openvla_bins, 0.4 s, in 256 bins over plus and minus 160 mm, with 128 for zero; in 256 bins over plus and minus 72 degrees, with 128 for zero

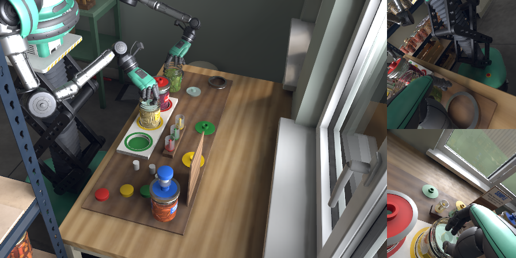R -172 -113 1379, 0 78 63, 87 31 -38, 18, tips 15 31 124, 24 64 125, 6 64 125, -10 43 56, -22 41 51. L -89 -300 1719, -7 76 65, 70 -43 57, 96, tips 15 12 123, 24 -106 124, 6 -106 125, -10 -40 66, -22 -39 60. Base. Camera 963, 7 -75 -65

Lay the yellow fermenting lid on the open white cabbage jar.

137 111 104 128 128 128 91 128 121 128 128 134 128 128 134 128 128 127 131 128 127 131 128 128 128 128 128 128 255 128 128 128 128 128 128 128 128 128 128 128 128 128 128 128 128 128 128
